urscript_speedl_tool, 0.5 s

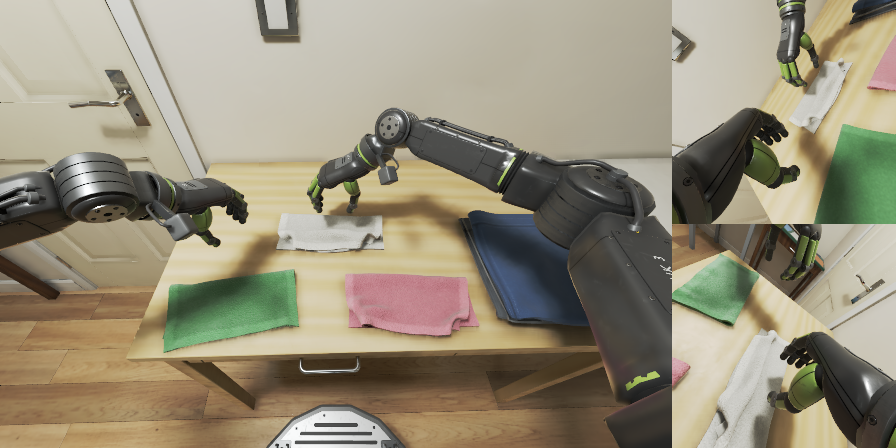R -2 451 444, -4 100 0, -100 -4 6, 54, tips 15 12 124, 21 81 125, 4 81 125, -13 82 121, -28 84 110. L -204 400 337, 0 100 8, -52 7 -85, 48, tips 15 -15 124, 21 -78 125, 4 -78 125, -13 -79 122, -27 -81 109. Base. Head 0 49. Camera 1345, 0 75 66, 100 0 0

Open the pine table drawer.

speedl(in_tool([0.000, 0.009, 0.004, 0.00, 0.02, -0.04]), a=5) # right
rq_move(111) # right
set_thumb([0.000, 0.000, 0.000]) # right
set_index([0.000, 0.000, 0.000]) # right
set_middle([0.000, 0.000, 0.000]) # right
set_ring([0.000, 0.000, 0.000]) # right
set_little([0.000, 0.000, 0.000]) # right
speedl(in_tool([-0.001, 0.008, -0.002, 0.00, 0.01, -0.02]), a=5) # left
rq_move(127) # left
set_thumb([0.000, 0.000, 0.000]) # left
set_index([0.000, 0.000, 0.000]) # left
set_middle([0.000, 0.000, 0.000]) # left
set_ring([0.000, 0.000, 0.000]) # left
set_little([0.000, 0.000, 0.000]) # left
set_base([0.000, 0.000, 0.000])
set_head([0.00, 0.00])
